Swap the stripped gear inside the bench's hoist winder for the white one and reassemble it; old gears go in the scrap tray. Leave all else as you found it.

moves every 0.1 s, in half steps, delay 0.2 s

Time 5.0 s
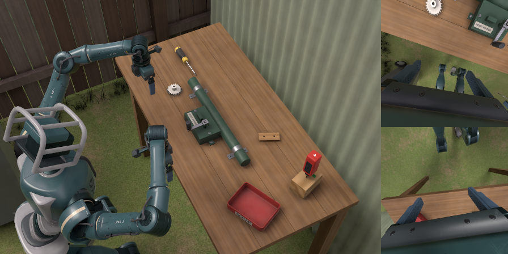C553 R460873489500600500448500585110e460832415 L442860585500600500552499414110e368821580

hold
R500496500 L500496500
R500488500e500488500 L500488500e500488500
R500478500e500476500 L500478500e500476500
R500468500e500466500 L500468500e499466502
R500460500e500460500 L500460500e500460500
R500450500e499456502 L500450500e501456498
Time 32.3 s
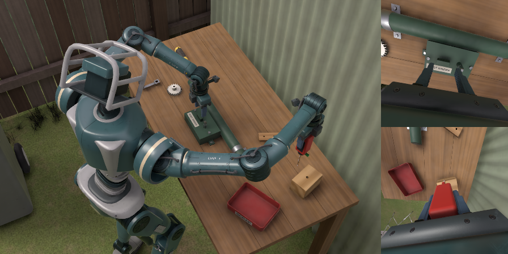C553 R594851499500600500573500568042e539804448 L498891573500600500543500410052e432813602

R521522485
R505520496
R499510502
hold
hold
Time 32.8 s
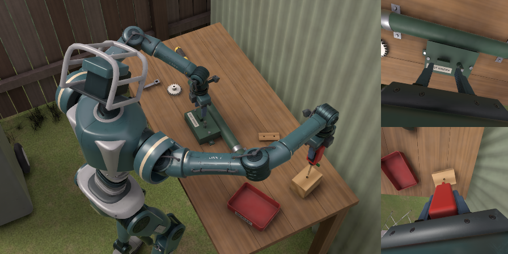C553 R601857493500600500573500568042e540807450 L498891573500600500543500410052e432813602

hold
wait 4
R498506499 L497526500e504506498
R498516496 L496550502
R500530497 L497552500
R500538500 L499542502
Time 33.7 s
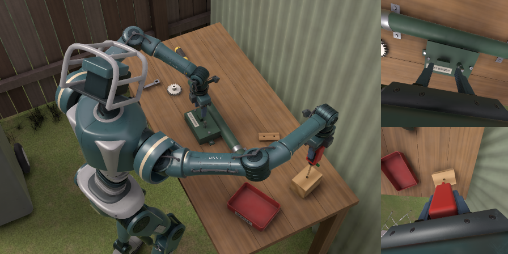C553 R601857493500600500573500568042e540807450 L497893573500600500543500410052e433813602

R500546500 L499532502
R498552499 L500522500
R498548499
R500536500 L500502500
R500524500
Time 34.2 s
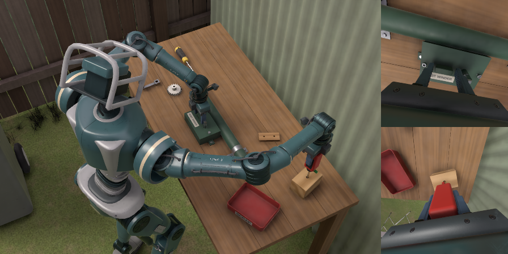C553 R601869493500600500573500568042e541811448 L497904573500600500543500410052e434819601

R500514500
hold
R498500499
hold
hold
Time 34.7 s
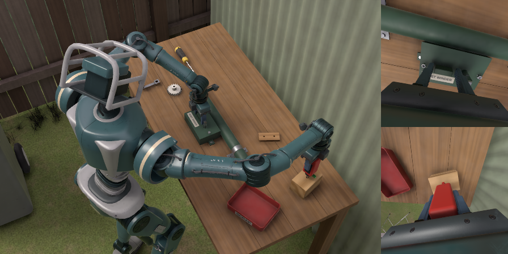C553 R601875493500600500573500568042e541814448 L497905573500600500543500410052e434819601

R500500500499500502518 L500500500500500500460
L500500500500500500460
L500500500500500500460
L500500500500500500460
R500500500 L501500498500500500490
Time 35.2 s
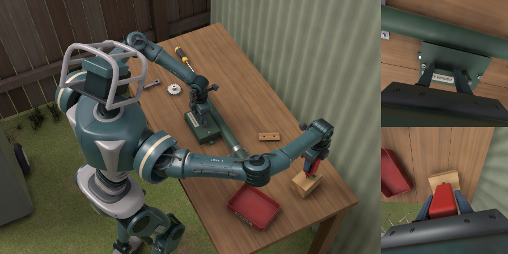C553 R601875493500600500573500568054e541814448 L497904573500600500543500410042e434819601

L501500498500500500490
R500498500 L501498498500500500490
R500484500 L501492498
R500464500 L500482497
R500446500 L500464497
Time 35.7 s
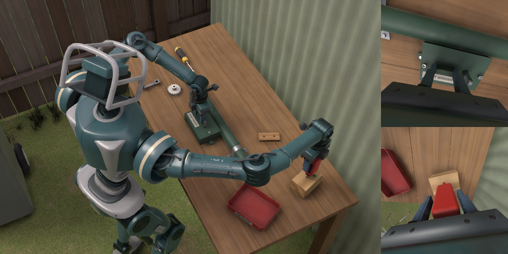C553 R601875493500600500573500568060e541814449 L497904573500600500543500410039e434819601

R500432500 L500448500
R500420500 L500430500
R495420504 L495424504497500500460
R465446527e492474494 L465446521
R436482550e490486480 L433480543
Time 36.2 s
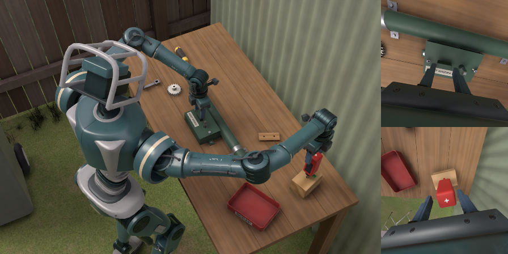C553 R601860493500600500573500568060e540809449 L497893573500600500543500410041e432813602

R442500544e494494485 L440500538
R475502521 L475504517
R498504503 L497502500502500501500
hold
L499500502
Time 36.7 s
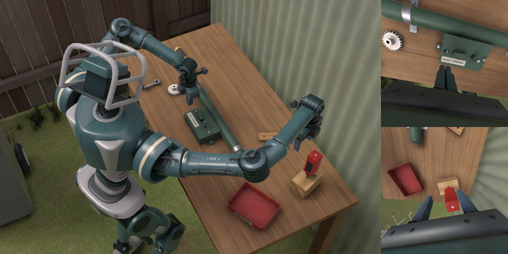C553 R590853501500600499573500568060e539805447 L486887580500600499543499410000e421809609

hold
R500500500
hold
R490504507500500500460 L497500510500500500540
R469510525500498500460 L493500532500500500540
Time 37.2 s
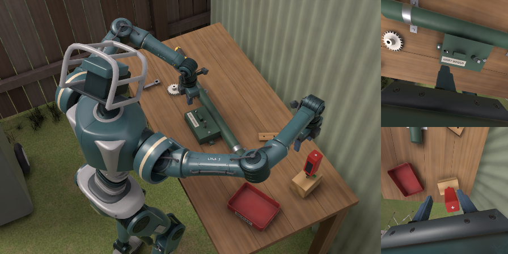C553 R591854501500600500573500568060e539805447 L486887580500600500543500410000e421808609

R448518543500498500460 L488500556500500500540
R431526559500496500468 L486500576500500500540
R421530566500496500500 L483500587500500500535
R417530568500496500500 L481500593
R418530566502496501500e504492525 L481498593
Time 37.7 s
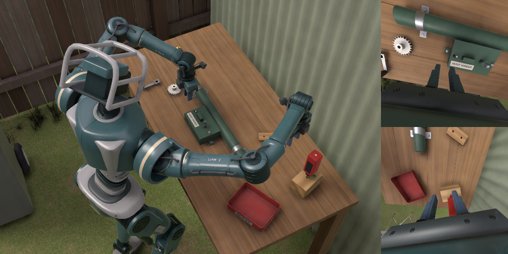C553 R581857509500600499572500569032e539806447 L484887591500600500543500410026e416809612

R418530566502494501500e504488535 L482498591
R418530566 L482500588
R418530566500496500500 L483500587500500500500
R420528568502494501500 L486500576
R419528569502494501500 L490500557
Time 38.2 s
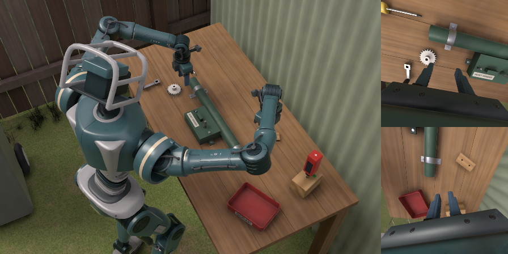C553 R558866528500600499569500572018e540804455 L479887616500600500543500410052e406812617

R418530566e499494569 L494500535
R418530566500496500500e494492575 L496500515
R418530566502494501500e491498576
R420530565502494501500e488504576 L500500500
R421530566e483506580
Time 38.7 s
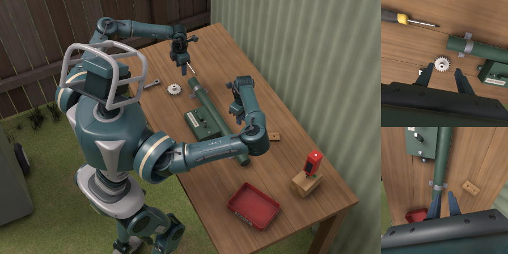C553 R536874546500600499566500575018e540803473 L476887629500600500543500410052e404814618

R420528568500496500500e477508585
R417530568500496500500e471512586
R418530566502494501500e466512582
R420530568503494500500e461518583
R421532566501496498500e455522581
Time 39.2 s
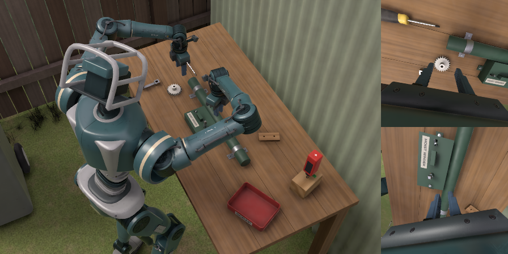C553 R514882564500600499563501578018e535805496 L476887629500600500543500410052e404814618

R426536560500496500500e454526573
R439540549
R459540535502498501500
R482536517
R498528503
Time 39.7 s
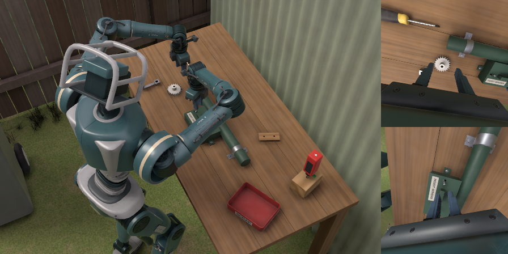C553 R493891581500600499560501580018e523812517 L476887629500600500543500410052e404814618

R501522498
R500514500
hold
hold
hold
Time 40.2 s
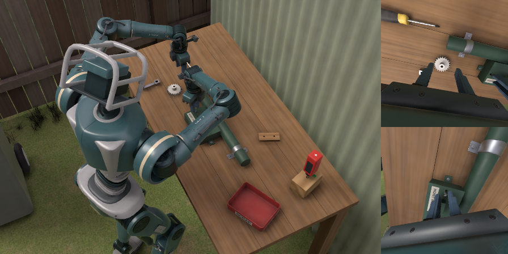C553 R491899583500600500559500581018e521816520 L476887629500600500543500410052e404814618

R505512496
R510524497501500498500
R507526498
R503516500
R500508500
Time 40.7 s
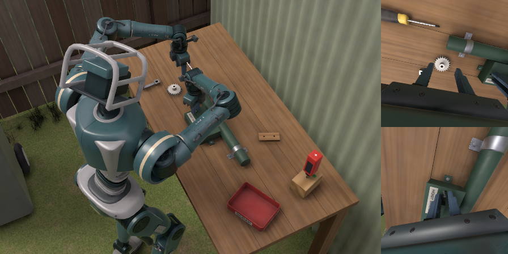C553 R492902582500600500559500581018e521818520 L476887629500600500543500410052e404814618

hold
hold
hold
R500500500500500500482
hold
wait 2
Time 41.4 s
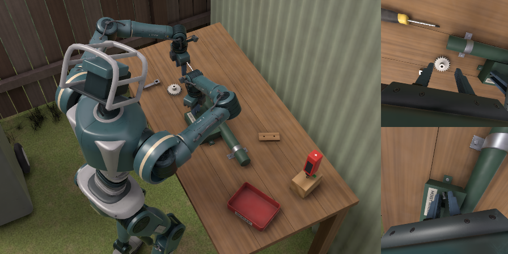C553 R492904582500600500559499581017e521819520 L476887629500600500543500410052e404814618

R500498500
R500496500
R503494502500496500500
R509494504500490500500
R516496509500480500500
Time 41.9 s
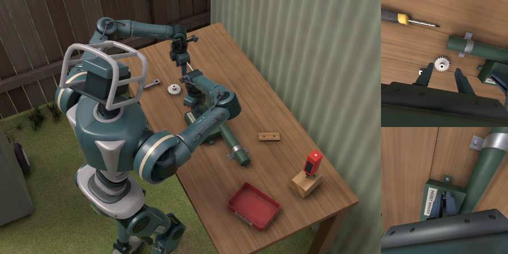C553 R492903582500600500559499581010e521819520 L476887629500600500543500410052e404814618

R517498510500470500500
R514500511500464500500
R513504510500464500500
R510504507500472500500
R503504502
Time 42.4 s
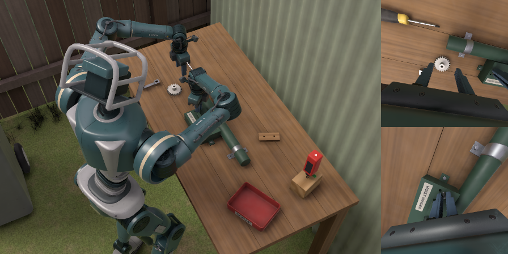C553 R496902584500600501540499591010e522820520 L476887629500600500543500410052e404814618

R500504500
R500504500
R500502500500500500500
hold
hold
